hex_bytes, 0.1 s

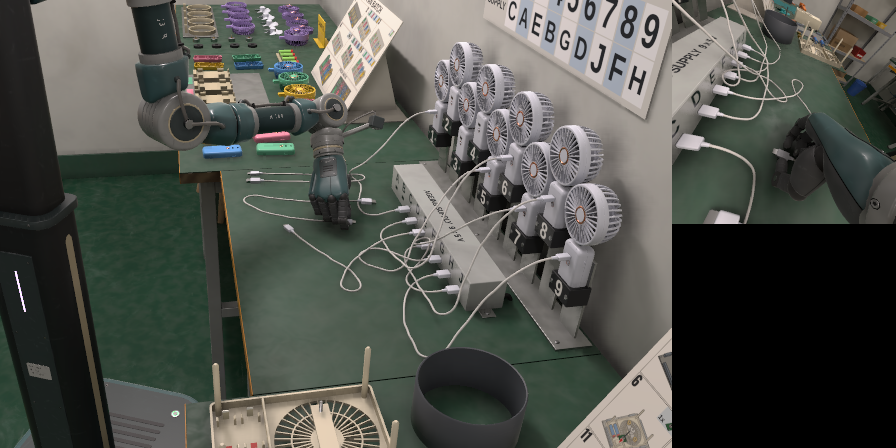R 49 672 1145, 24 97 -3, -10 0 -100, 8, tips 18 31 106, 18 64 109, 6 44 68, -10 40 61, -22 40 54. Base. Camera 1470, 2 51 86, 100 -4 0

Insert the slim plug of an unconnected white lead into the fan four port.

800800800800800800EAE8008008008008008008007FF80F8008008008097F881A800800800
